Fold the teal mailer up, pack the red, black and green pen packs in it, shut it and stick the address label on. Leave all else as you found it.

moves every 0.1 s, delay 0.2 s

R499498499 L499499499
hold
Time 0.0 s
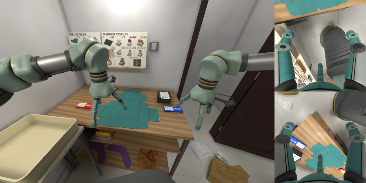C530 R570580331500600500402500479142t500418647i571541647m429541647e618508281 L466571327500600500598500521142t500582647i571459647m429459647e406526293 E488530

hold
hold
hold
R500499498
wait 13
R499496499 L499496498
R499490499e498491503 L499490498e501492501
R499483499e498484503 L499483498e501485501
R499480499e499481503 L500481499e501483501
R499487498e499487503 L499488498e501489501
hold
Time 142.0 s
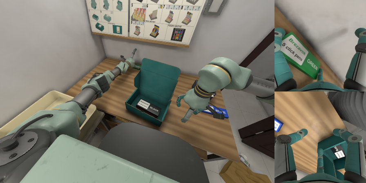C549 R562603304500600500400500505078t500453647i541523647m460524647e624554275 L495618452539524589510403522142t500597637i585451636m414451636e450585334 E518549

Lt500492504m512506506
Lt500494503i488505506m511505506
Lt500506498i509493495m495496498
Lt500508497i512490493m490492495
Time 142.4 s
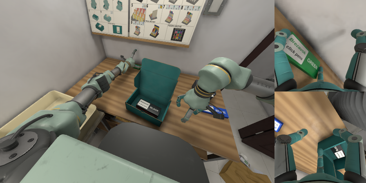C549 R562603304500600500400500505078t500453647i541523647m460524647e624554275 L495617452539524589510403522142t500589640i575459642m422456640e450585334 E518549

Li515489491m487490493
L500501496t500504498i511491492m491492493
L497500492496500502500i506494495m495495496
L491499485490500505500
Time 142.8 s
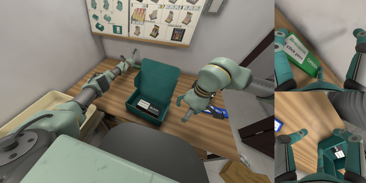C549 R562603304500600500400500505078t500453647i541523647m460524647e624554275 L495618452539524589510403522142t500595639i584452638m416453638e450585334 E518549

L486499477485500507500i500498499m500498499
L484500473482500508500i496502502m502500500e462483501
L484501470482500508500i495504504m504503503e468481502
L484502469483500507500i496504503m504504503
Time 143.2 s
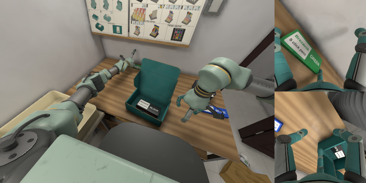C549 R562603304500600500400500505078t500453647i541523647m460524647e624554275 L492618448537535586514406532142t500597637i589447633m412448634e441583334 E518549

L483502469485500506500i497503502
L483502470486500506500
L482501471487501506500
L483502471487501506500
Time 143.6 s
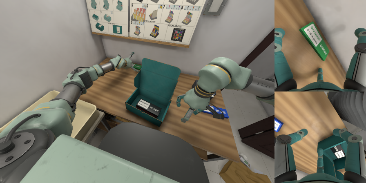C549 R562603304500600500400500505078t500453647i541523647m460524647e624554275 L486620437533556576522417552142t500597637i584451637m416451637e428576334 E518549

L482502471487500505500
L483502471488500505500
L483502471488500505500
L484503471488500506500
